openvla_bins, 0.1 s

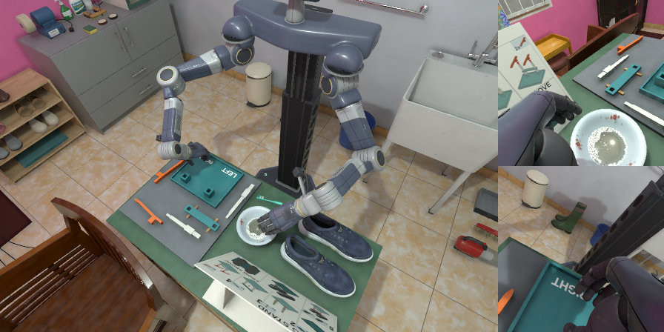R -238 -29 1231, -3 53 85, 63 -65 43, 38, tips 15 20 125, 21 75 126, 4 73 125, -13 70 121, -28 74 109. L 85 171 950, -16 25 95, 88 -41 25, 92, tips 15 6 124, 21 -100 125, 4 -100 125, -12 -101 122, -28 -100 104. Base. Camera 1039, -5 -60 -80

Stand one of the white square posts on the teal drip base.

128 128 128 128 128 128 227 129 121 127 129 133 128 129 137 127 129 119 112 131 115 114 128 128 128 128 128 128 244 128 128 128 128 128 128 128 128 128 128 128 128 128 128 128 128 128 128
